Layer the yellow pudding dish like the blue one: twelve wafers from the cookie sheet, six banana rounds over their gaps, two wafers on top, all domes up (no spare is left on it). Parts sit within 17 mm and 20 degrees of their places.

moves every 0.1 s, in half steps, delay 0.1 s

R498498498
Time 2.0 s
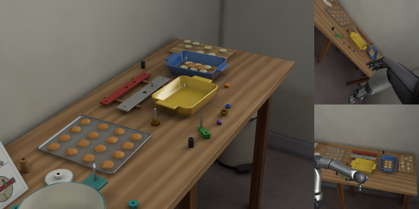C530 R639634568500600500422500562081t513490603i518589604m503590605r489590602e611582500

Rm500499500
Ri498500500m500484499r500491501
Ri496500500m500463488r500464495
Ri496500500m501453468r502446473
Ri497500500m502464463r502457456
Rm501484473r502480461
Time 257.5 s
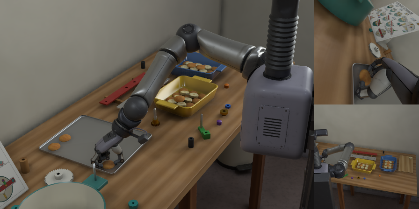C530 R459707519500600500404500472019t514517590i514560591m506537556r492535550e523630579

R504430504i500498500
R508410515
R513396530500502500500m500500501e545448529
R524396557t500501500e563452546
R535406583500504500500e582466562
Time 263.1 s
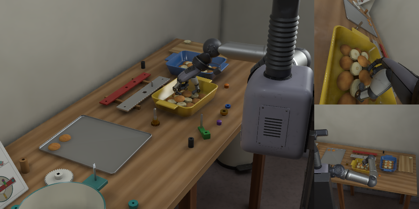C530 R523702618500600500401500486025t513513591i513565592m506536561r492534554e615660597

R498486498t501501499
R498474498
R500462498
R500450498e494502503
R498446498
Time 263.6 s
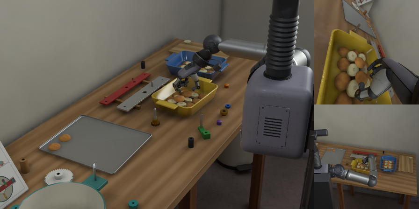C530 R523697618500600500401500486024t514514590i513565592m506536562r492534555e615660597

R498456498
hold
hold
hold
hold
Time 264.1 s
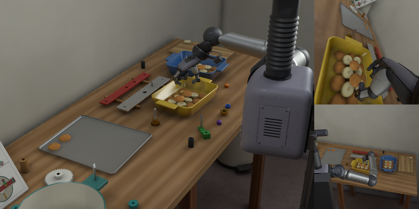C530 R523691618500600500401500486024t514514590i513565592m506536562r492534555e614660598

R500488498t499498501i499504500
R500474498t499491506i499512508
R498454498t499487512i499518514
R498438498t500482512i500520510
R498424496t501484507
R501416494
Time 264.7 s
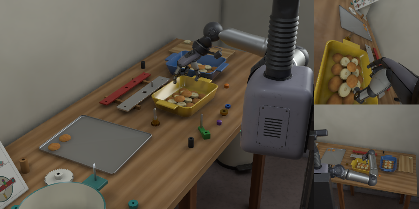C530 R523685618500600500401500486048t513500602i512585605m506536562r492534555e613659598

R503412490t500495499
R504414486
R506424481
R507436477
R507454477
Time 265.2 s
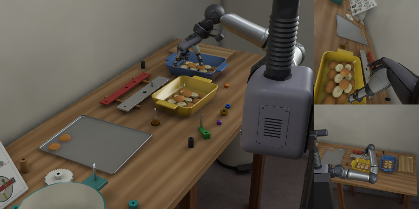C530 R524669616500600500401500486060t513490603i513588604m506536562r492534555e610656601

R506468481
R504482486
hold
hold
hold
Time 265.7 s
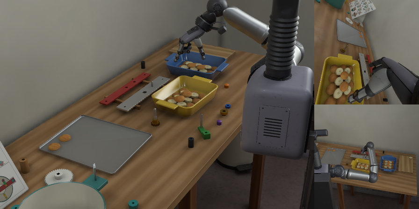C530 R525663613500600500401500486060t513489603i513588604m506536562r492534555e610655601

hold
hold
hold
hold
hold
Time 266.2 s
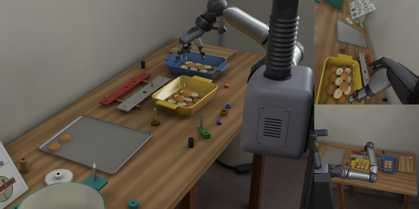C530 R525662613500600500401500486060t513489603i513588604m506536562r492534555e610655601

hold
hold
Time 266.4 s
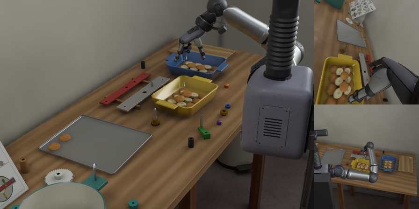C530 R525662613500600500401500486060t513489603i513588604m506536562r492534555e610655601

hold
hold
hold
hold
hold
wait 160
done
